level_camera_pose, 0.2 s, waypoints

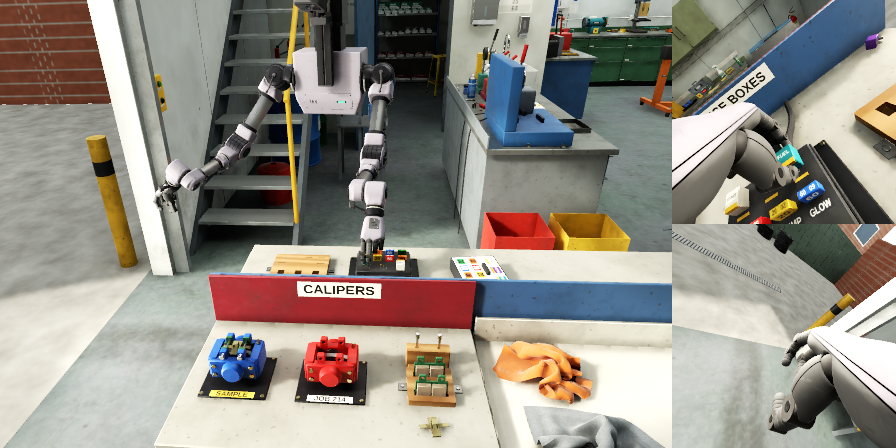R -732 817 1794, 0 100 0, -81 0 58, 24, tips 15 20 109, 23 74 110, 5 43 74, -11 40 66, -27 37 60. L 76 807 1356, -5 100 -7, 14 8 99, 22, tips 15 -28 124, 22 -65 125, 5 -65 126, -12 -43 55, -28 -40 51. Base. Camera 884, -1 45 89, 100 3 0
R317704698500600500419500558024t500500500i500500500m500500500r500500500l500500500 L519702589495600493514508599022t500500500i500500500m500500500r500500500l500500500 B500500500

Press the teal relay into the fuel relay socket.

L519704588495600493514508599007t503472490i499514496m500515494
